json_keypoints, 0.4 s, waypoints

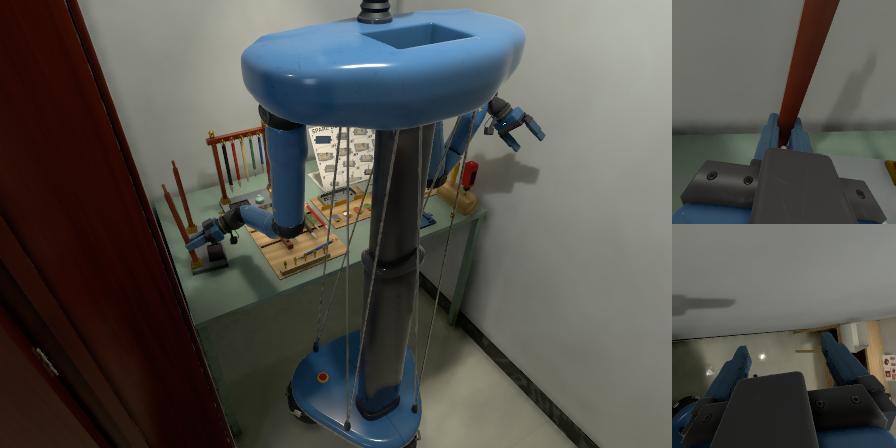R -3 -636 1222, -61 -47 -64, -71 -3 70, 94. L 418 486 917, 10 93 -35, 98 -14 -11, 17. Base. Camera -793 554 1851, 69 -38 -61, -49 -87 -1
{"right": {"points": [70.2, -580.5, 1298.8, 37.8, -634.8, 1181.9, -43.6, -638.2, 1261.7]}, "left": {"points": [406.3, 374.2, 959.4, 436.2, 483.2, 915.0, 399.7, 488.6, 919.1]}, "base": [0.0, 0.0, 0.000]}

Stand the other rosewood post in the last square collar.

{"right": {"points": [70.9, -579.9, 1299.6, 38.5, -634.2, 1182.8, -42.9, -637.6, 1262.6]}, "left": {"points": [388.9, 362.1, 940.6, 415.8, 475.1, 909.1, 395.9, 478.1, 909.1]}, "base": [0.8, -0.9, 0.000]}
